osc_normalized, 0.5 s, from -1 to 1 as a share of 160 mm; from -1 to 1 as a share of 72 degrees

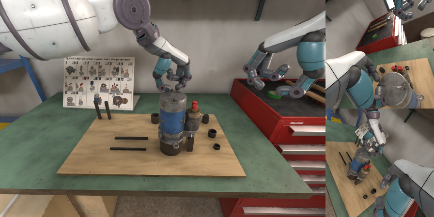R 568 -240 298, 0 0 -100, 85 53 0, 12, tips 24 36 134, 26 81 136, 9 54 93. L 701 -21 240, -1 1 -100, -50 87 1, 5, tips 24 -40 133, 26 -76 135, 9 -54 84. Base. Camera 256 2 438, 86 2 -52, 2 -100 0

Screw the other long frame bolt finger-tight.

[0.000, 0.000, 0.000, 0.000, 0.000, 0.000, 0.80, 0.000, 0.000, 0.000, 0.000, 0.000, 0.000, 0.000, 0.000, 0.000, -0.007, 0.011, 0.004, -0.002, 0.003, 0.599, 0.93, -0.001, -0.007, 0.000, 0.000, 0.000, 0.000, 0.000, -0.004, 0.036, 0.000, 0.000, 0.000]
